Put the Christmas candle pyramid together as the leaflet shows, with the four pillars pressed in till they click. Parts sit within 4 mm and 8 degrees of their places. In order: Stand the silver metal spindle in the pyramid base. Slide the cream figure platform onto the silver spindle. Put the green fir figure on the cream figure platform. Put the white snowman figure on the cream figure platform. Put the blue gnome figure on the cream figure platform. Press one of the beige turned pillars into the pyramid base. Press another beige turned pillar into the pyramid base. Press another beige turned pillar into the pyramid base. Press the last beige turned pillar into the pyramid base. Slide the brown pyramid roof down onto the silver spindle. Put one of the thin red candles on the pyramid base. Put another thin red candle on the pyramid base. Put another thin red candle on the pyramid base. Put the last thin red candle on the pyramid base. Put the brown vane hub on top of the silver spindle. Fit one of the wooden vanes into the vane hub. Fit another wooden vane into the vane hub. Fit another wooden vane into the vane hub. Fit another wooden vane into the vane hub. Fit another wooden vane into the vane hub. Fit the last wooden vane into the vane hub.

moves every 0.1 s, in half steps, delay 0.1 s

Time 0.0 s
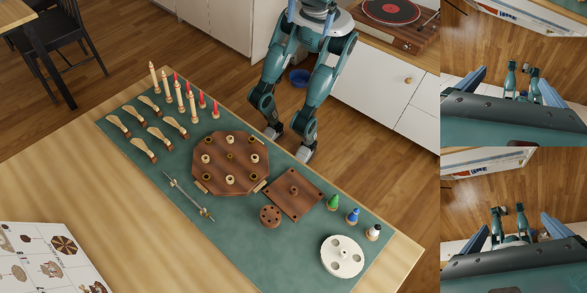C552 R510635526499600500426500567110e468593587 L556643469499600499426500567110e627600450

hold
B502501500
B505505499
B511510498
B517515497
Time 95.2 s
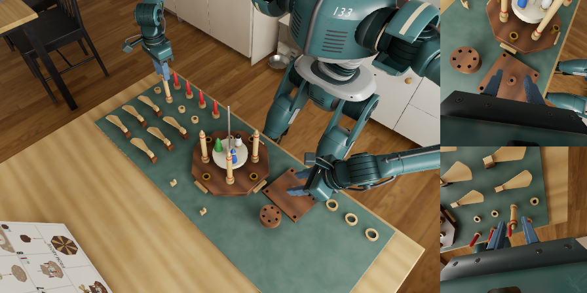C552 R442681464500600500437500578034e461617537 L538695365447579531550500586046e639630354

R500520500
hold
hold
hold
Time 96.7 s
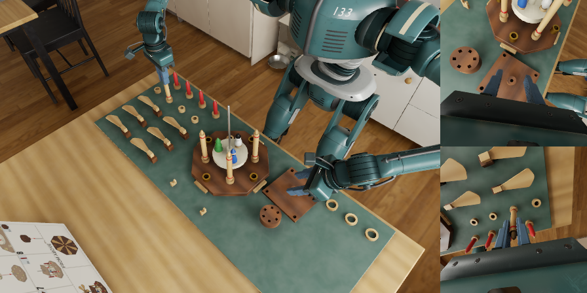C552 R442685464500600500437500578014e460618536 L538695365447579531550500586046e639630354

R502456499500498500500
R506444494500494500500e503476495
R516436484500490500500
R532428469500486500500
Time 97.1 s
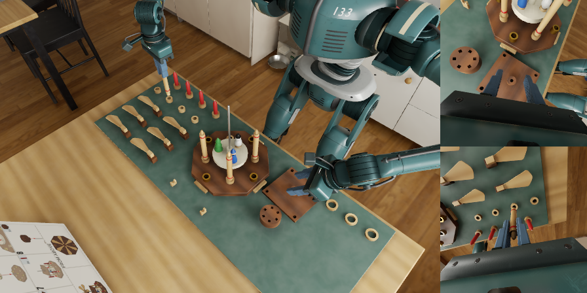C552 R442677463500600500435500576014e461616537 L538695365447579531550500586046e639630354

R547424456500482500500
R558432444500482500500
R566444437500482500500
R572462431500482500500e498462434
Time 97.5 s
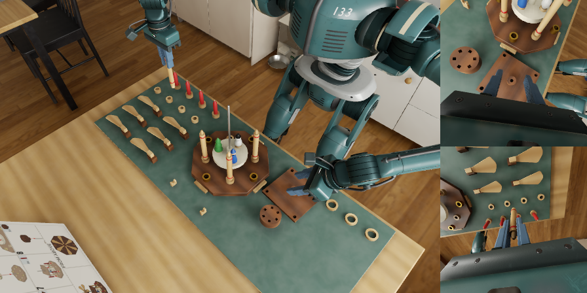C552 R453660453500600500426500568014e460607527 L538695365447579531550500586046e639630354

R577478427500482500500e499464427
R577498425500482500500e500474422
R579512424500482500500e503484417
R575526427498482501500e505492418
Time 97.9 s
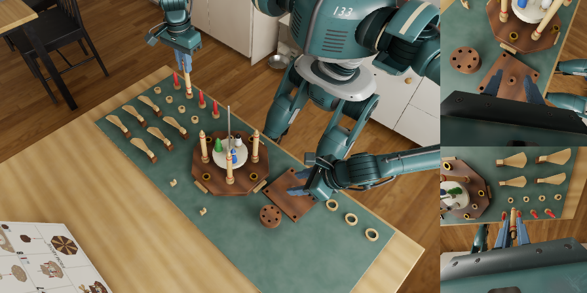C552 R469657438499600500418499557014e460601511 L538695365447579531550500586046e638630354

R576536429498480501500e507500416
R572544431500482500500e508506415
R569550434500482500500e512512414
R561548442498484501500e514514426
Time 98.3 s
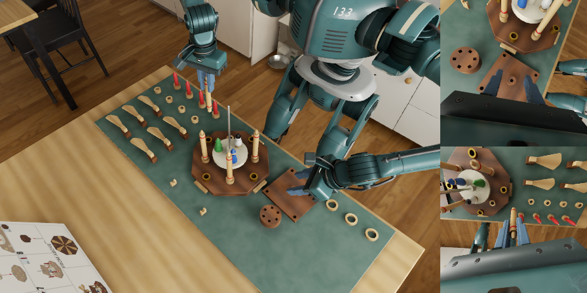C552 R483664425499600500412499547014e461601497 L538694365447579531550500586046e639630354

R552544452498486501500e515514436
R540538462497488499500
R529530472499492498500
R514516485
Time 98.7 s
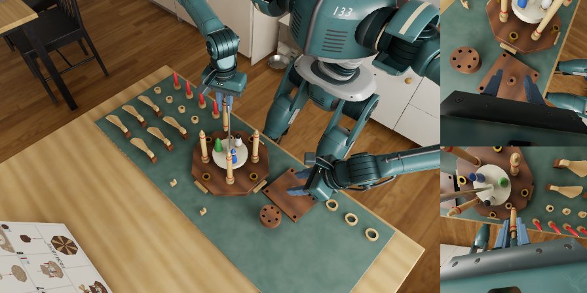C552 R494673414499600500407499537014e464604483 L538695365447579531550500586046e639630354

R504506494500498500500
R500500500
hold
hold
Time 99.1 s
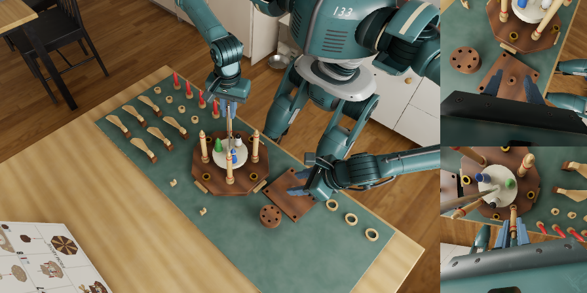C552 R496675412499600500406500535014e465606480 L538695365447579531550500586046e639630354

hold
R500502500
R502506499
R502510499
R502512499
R500512500
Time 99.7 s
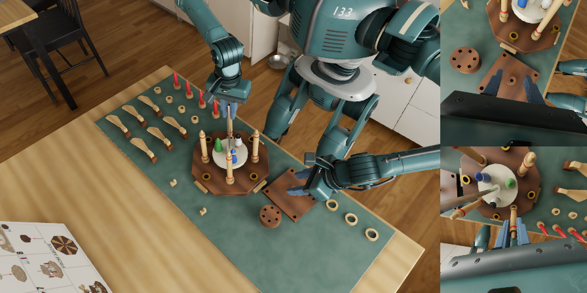C552 R496676412499600500406500535014e465606480 L538695365447579531550500586046e639630354

R500510500
R500510500
R500510500
R500510500
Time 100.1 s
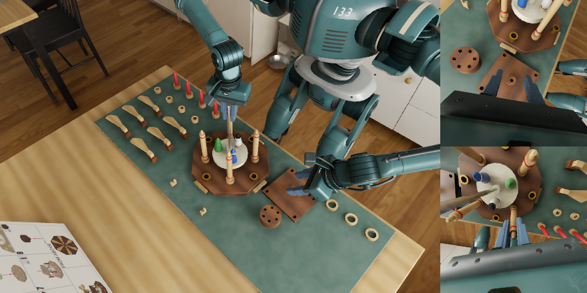C552 R496679412499600500406500535014e465608479 L538695365447579531550500586046e639630354

R500508500
R500506500
R500504500
hold
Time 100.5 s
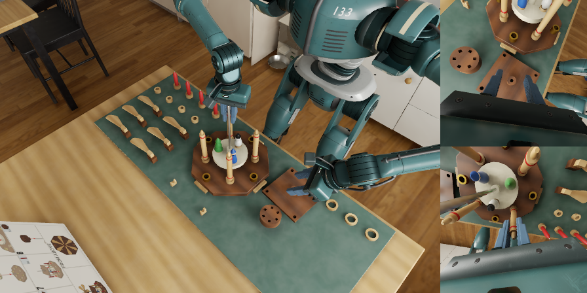C552 R496680412499600500406500535014e465608479 L538695365447579531550500586046e639630354

hold
hold
R500508500
R500516500
R500518500
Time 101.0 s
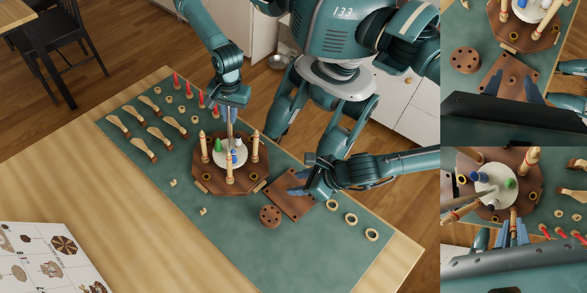C552 R496681412499600500406500535014e465609479 L538695365447579531550500586046e639630354

R500522500
R500524500
R501520502
R501510502
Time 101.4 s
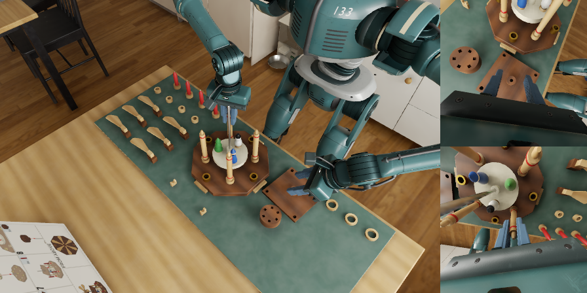C552 R496681412499600499406499535014e465609479 L538695366447579531550500586046e638630354

R501500502
R501498502
hold
hold
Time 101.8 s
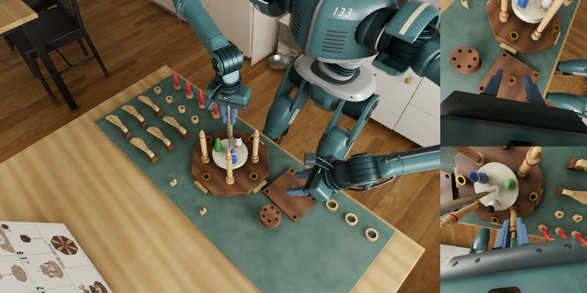C552 R496681412499600499406500535014e465609479 L538695365447579531550500586046e639630354

hold
R501498502500500500514
hold
hold
R500500500
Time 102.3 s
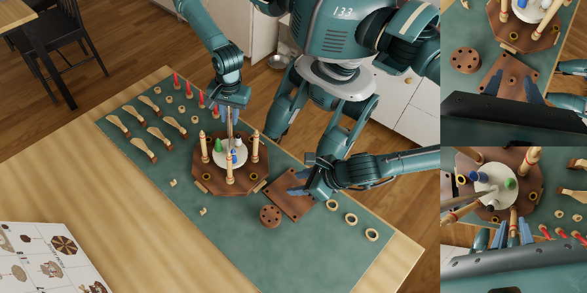C552 R496681412499600499406500535028e465609479 L538695365447579531550500586046e639630354

hold
hold
L502512499498500501500
L502524499
L502536499498500501500
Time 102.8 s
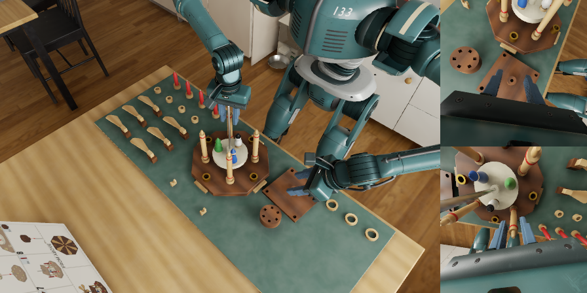C552 R496681412499600499406500535028e465609479 L538695365447579531550500586046e639630354

L502540499
L502530499
L502518499
hold
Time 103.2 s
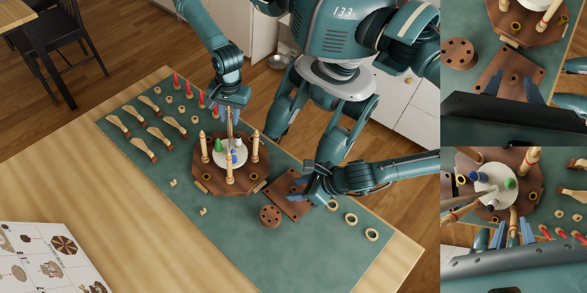C552 R496681412499600499406500535028e465609479 L538703365447579530551501586046e637633354

hold
L500500500
L500500500500500500460
L500500500500500500460
L500500500500500500460
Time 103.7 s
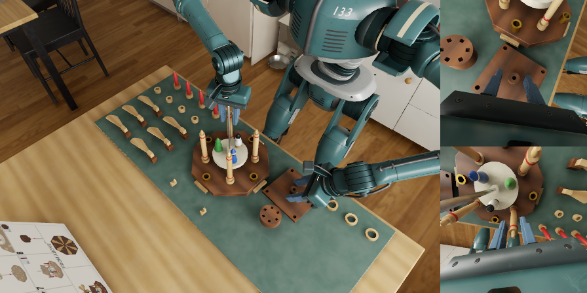C552 R496681412499600499406500535028e465609479 L538703365446579530550501586041e637633354

L500500500500500500464
hold
hold
hold
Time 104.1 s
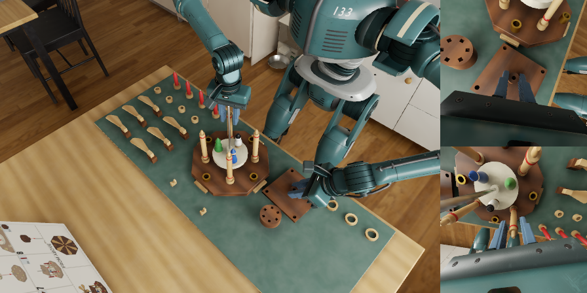C552 R496681412499600499406500535028e465609479 L538703365446579530551501586021e637633354

hold
R500488500 L500488500
R500472500 L500474500
R500448500e506470506 L496458501e504482499
R501434502498500501500e508462512 L490444503
R505438503487502504500 L481424506
